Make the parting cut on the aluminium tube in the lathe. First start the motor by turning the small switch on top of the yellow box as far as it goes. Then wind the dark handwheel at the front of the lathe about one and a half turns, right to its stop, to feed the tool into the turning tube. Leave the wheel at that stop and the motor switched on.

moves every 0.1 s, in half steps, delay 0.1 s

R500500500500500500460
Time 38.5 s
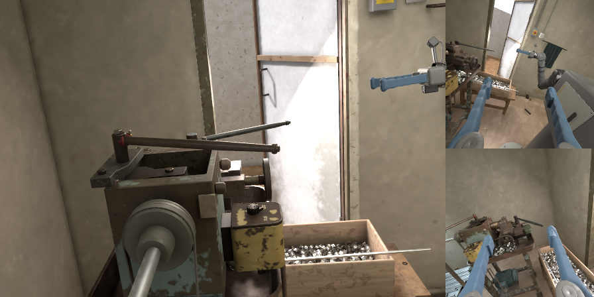C516 R603553559401508512512512598124e704622538 L598544402512517598598482491124e600615325

R491502491500500500460
R477504478501498497460
R453510453
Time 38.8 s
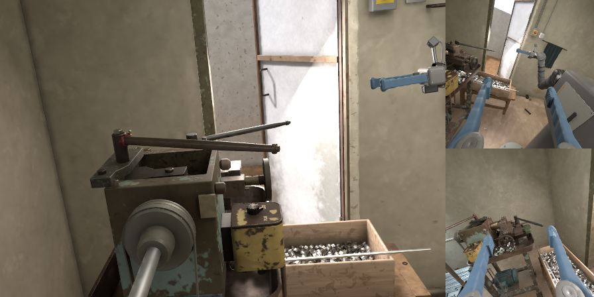C516 R603553559401508512512512598124e704622538 L598544402512517598598482491124e600615325

R429514429502496495460
R408520408502494495460
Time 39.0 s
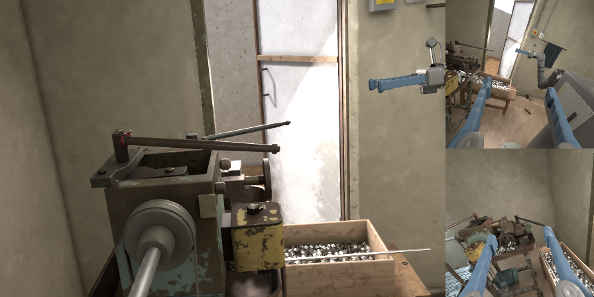C516 R600554557401509511512512599095e703621539 L598544402512518598598482491124e600615325

R394520392503494492473
R384522383503492492500
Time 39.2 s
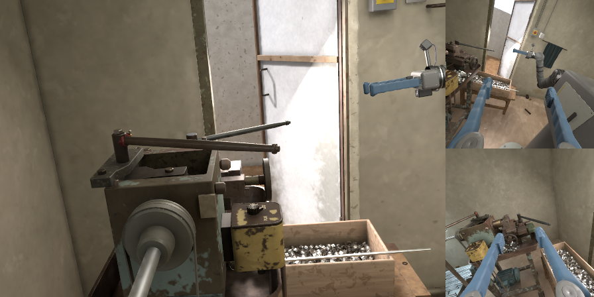C516 R594555550401510510511511599063e701620541 L598544402512518598598482491124e600615325

R381524380503492492500
R379526377505492491500e404442554
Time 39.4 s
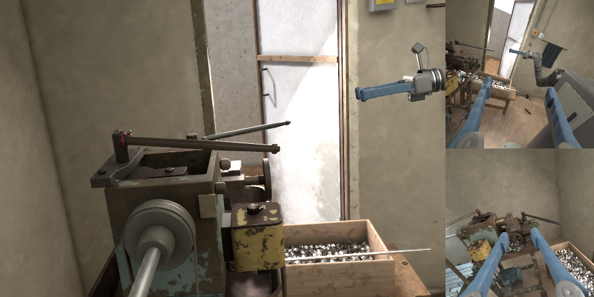C516 R585557542401513508510510599052e697617545 L598544402512518598598482491124e600615325

R381526376506490489500e389434550
R381526376508486483500
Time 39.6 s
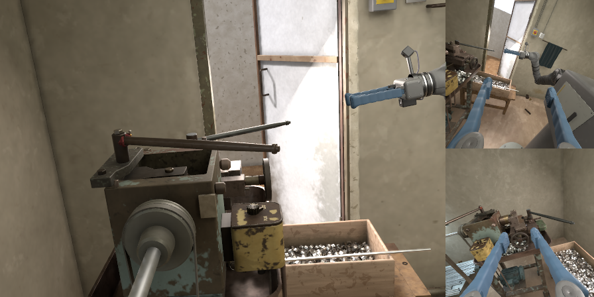C516 R576559532401515506508509599052e690613549 L598544402512518598598482491124e600615325

R381528376509480476500
R382528380512474468500
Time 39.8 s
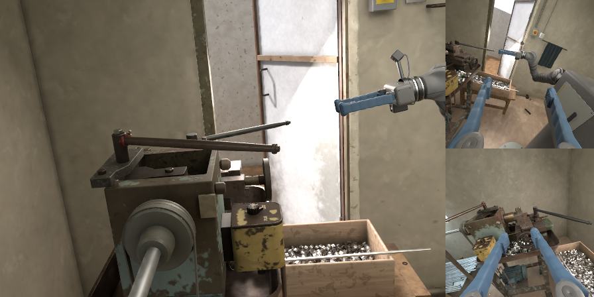C516 R566561522402518504505507600052e680607553 L598544402512518598598482491124e600615325

R388530382514466459500
R389530383517460451500e324418480
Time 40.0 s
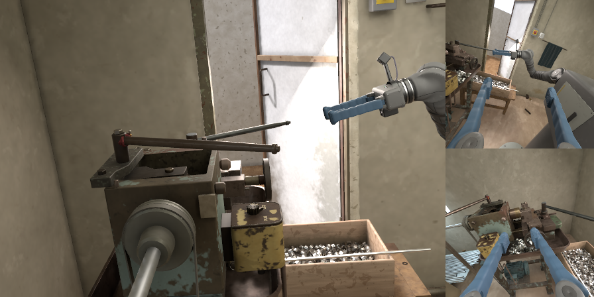C516 R557563513403525499500504600052e669601555 L598544402512518598598482491124e600614325

R388530382521454444500e317414459
R385530376523450439500e312404437
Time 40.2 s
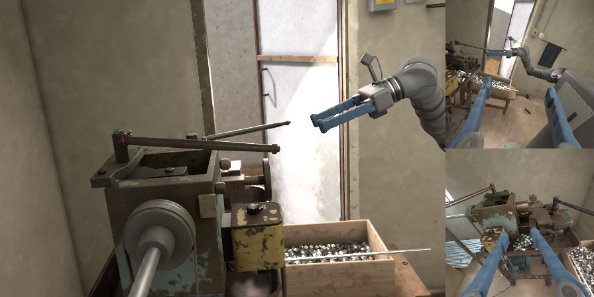C516 R549565504407536492491501600052e656595554 L598544402512518598598482491124e600614325

R387528371524446437500e315392419
R389530370524446437500e322384400
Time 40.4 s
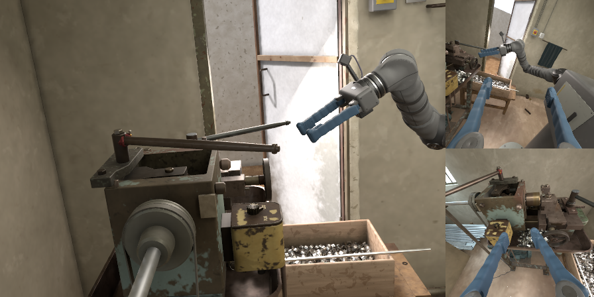C516 R540568495415551484479497598052e642588551 L598544402512518598598482491124e600614325

R391534374523448439500e336384383
R397544382520454447500
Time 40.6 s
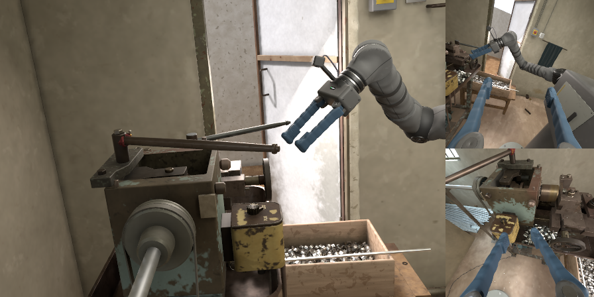C516 R531571486428565476465496594052e627580544 L598544402512518598598482491124e600614325

R406556398515462456500
R424560418512472468500
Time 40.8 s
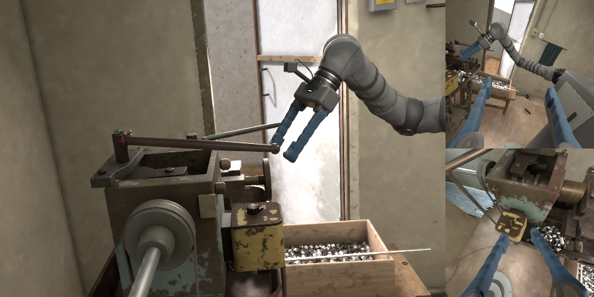C516 R523574476443577472453497588052e616571534 L598544402512518598598482491124e600614325

R443554440508482479500
R462540460506488489500
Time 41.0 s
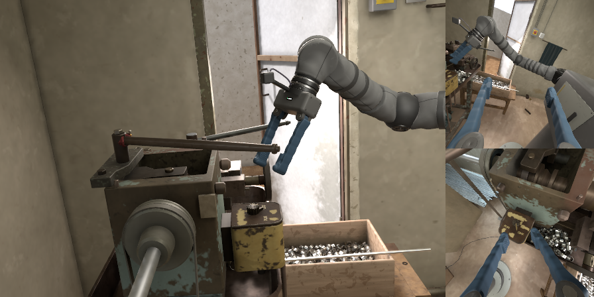C516 R516579469454584471445499583052e608566525 L598544402512518598598482491124e600614325

R479524477502494495500
hold
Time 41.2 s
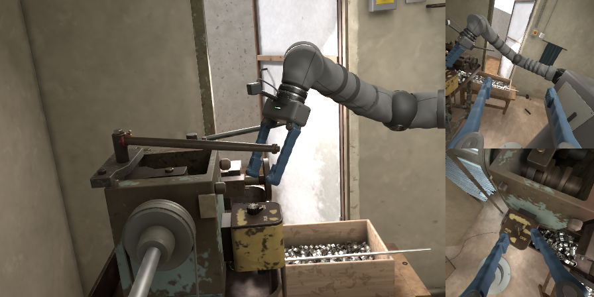C516 R512582466459586471442500581052e605564520 L598544402512518598598482491124e600615325

hold
hold
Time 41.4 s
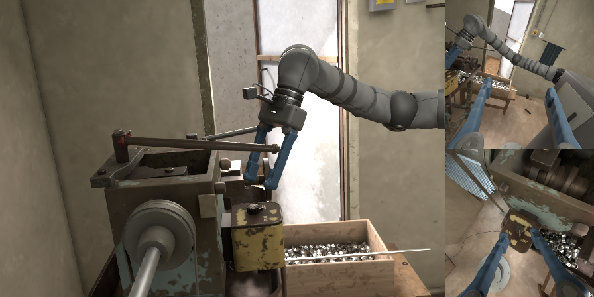C516 R511584464460587471441500581052e604564518 L598544402512518598598482491124e600615325

hold
hold
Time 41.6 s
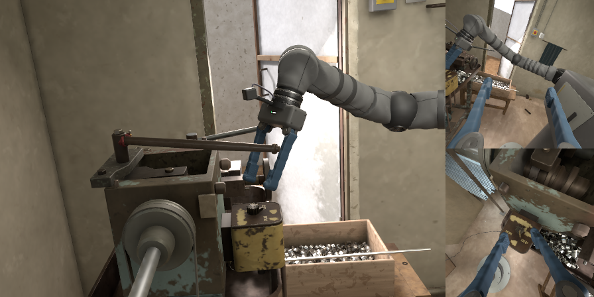C516 R511584464460587470441500581052e604564518 L598544402512518598598482491124e600615325

R493514494
R485528491
R478544486
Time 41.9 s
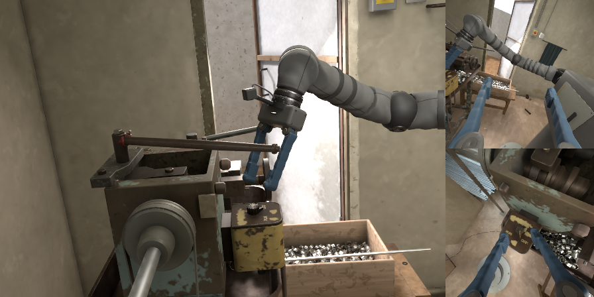C516 R511584464460587470441500581052e604565518 L598544402512517598598482491124e600615325

R475552483
R477550482
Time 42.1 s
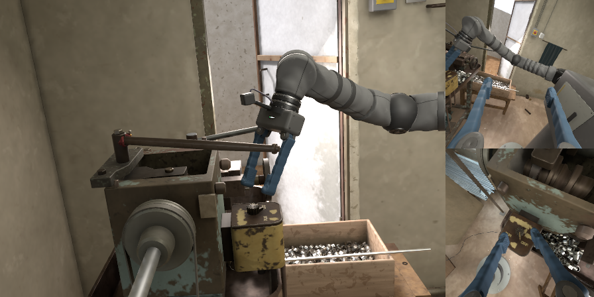C516 R509587463460587470441500581052e603566517 L598544402512518598598482491124e600615325

R480544485
R486532489
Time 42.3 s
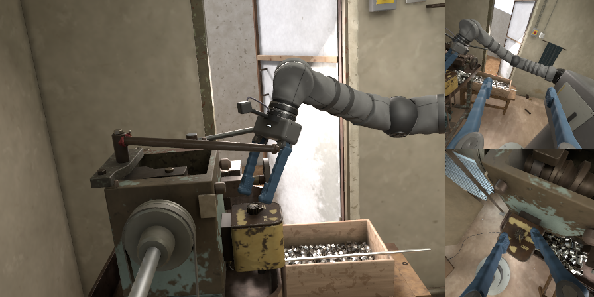C516 R507591462460587470441500581052e602568515 L598544402512518598598482491124e600615325

R490522493501500502460
R494514496500500500460
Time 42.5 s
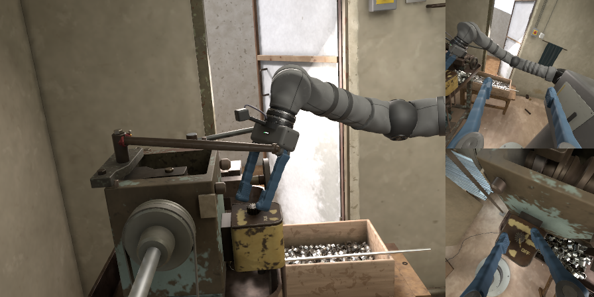C516 R506594461460587470441500581052e602569513 L598544402512518598598482491124e600615325

R497506499500500500460
R497502499500500500460
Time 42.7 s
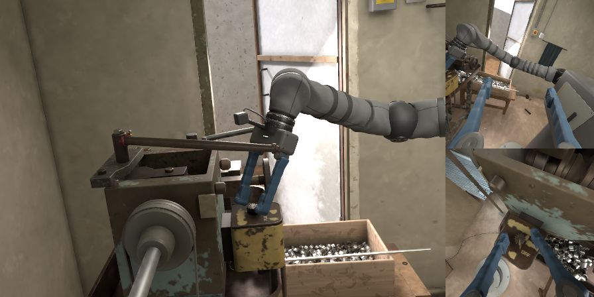C516 R506595460460587470441500581051e602570513 L598544402512518598598482491124e600615325

R500500500500500500469
hold
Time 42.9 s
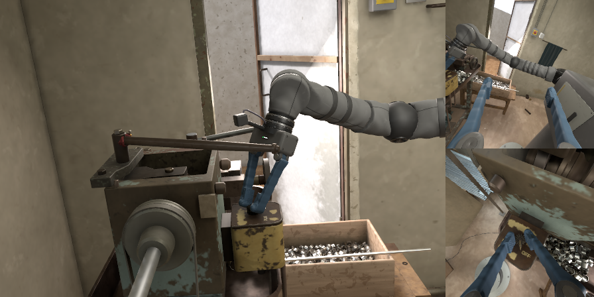C516 R506596460460587470441500581022e602570513 L598544402512517598598482491124e600615325

R498500501501502502500
R498498501501512502500
R497498503501528502500e503496507
